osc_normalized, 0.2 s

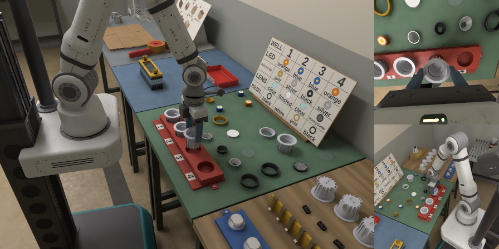R 413 -92 103, 0 0 -100, 18 -98 0, 66. Base. Camera 208 -900 727, 18 80 -58, 98 -22 1

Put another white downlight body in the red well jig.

[0.002, 0.003, -0.098, 0.000, 0.000, 0.000, -0.09, 0.000, 0.000, 0.000]
